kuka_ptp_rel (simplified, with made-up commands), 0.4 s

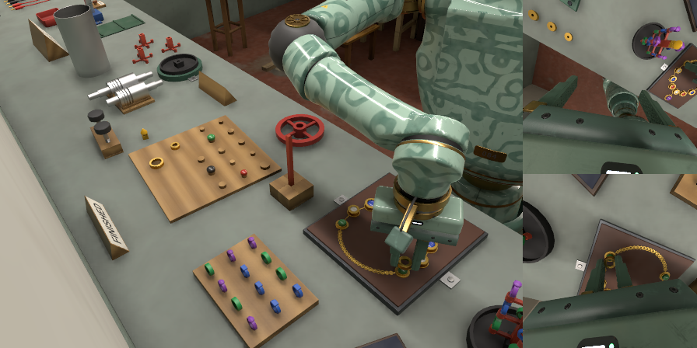R joints 98 16 -94 85 121 -103 86, 518 -39 909, 0 0 -100, 28 -96 0, 19. L joints 120 51 -89 108 152 -127 104, 457 242 1087, 0 0 -100, 0 -100 0, 110. Torso joints 275. Base. Camera 944 49 1450, -58 -47 -66, -57 82 -8

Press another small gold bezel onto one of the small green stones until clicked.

R: PTP_REL {A1 -1.68, A2 -0.01, A3 -0.34, A4 -0.36, A5 -2.11, A6 1.27, A7 -0.78}
R: GRIP(0.4)
